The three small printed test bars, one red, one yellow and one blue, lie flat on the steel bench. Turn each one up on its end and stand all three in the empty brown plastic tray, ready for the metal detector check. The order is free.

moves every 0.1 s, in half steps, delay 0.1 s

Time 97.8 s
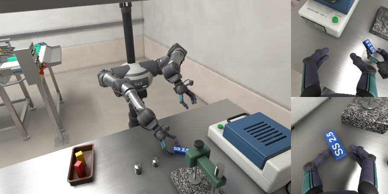C531 R521642381565558450439500421037t500475596i508524597m492524597e464604448 L542612416546577455430500429040t500526596i508475597m492475597e536578489

Rt500505500i500495500m500495500
Rt500505500i500495500m500495500
Rt500506500i500495500m500495500
R500500500t500506500i500495500m500494500
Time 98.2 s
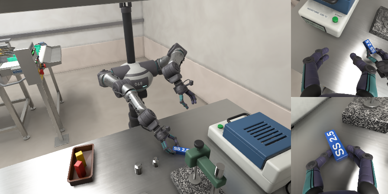C531 R522643381565558450439500421026t500481596i508518597m492519597e464605448 L542612416546577455430500429040t500526596i508475597m492475597e536578489

Rt500500499i500495500m500499500
Ri500495500
Rt500506498i500498499m500496498
Rt500513497i500496498m500492498
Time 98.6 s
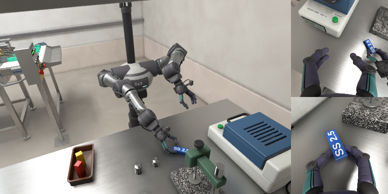C531 R522643381565558450439500421023t500481596i508514597m492517597e464605448 L542612416546577455430500429040t500526596i508475597m492475597e536578489

Rt500517495i500492497m500489497
Rt500516494i500489496m500487496
hold
R498496499
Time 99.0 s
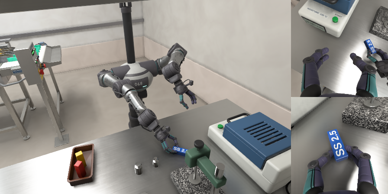C531 R522643381565558450439500421020t500484596i508515597m492517597e464605448 L542612416546577455430500429040t500526596i508475597m492475597e536578489

R496486501
R489472501497498501500
R468452502492490512500
R439438506486480523500
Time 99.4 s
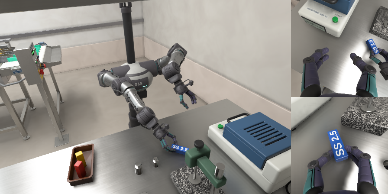C531 R520639381565558450440498420020t500484596i508515597m492517597e464602448 L542612416546577455430500429040t500526596i508475597m492475597e536578489

R409438508479468538500
R392444509474460548500
R381454510470456553500
R377462509470454555500e445440522
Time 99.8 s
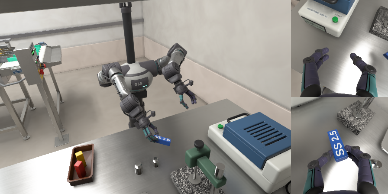C531 R499626383557569455467469411020t500484596i508515597m492517597e453584450 L542612416546577455430500429040t500526596i508475597m492475597e536578489

R375470508470452555500e446450523
R374474507470452555500e445456522
R374480507468452555500e442464523
R374484506467454557500
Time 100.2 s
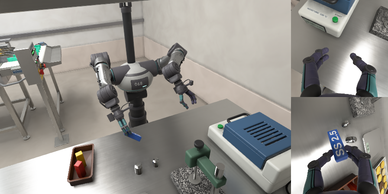C531 R471620385542579456518445418020t500484596i508515597m492517597e441572454 L542612416546577455430500429040t500526596i508475597m492475597e536578489

R373488503469454557500
R374492501470454555500
R381498497470454555500
R393502493470454553500
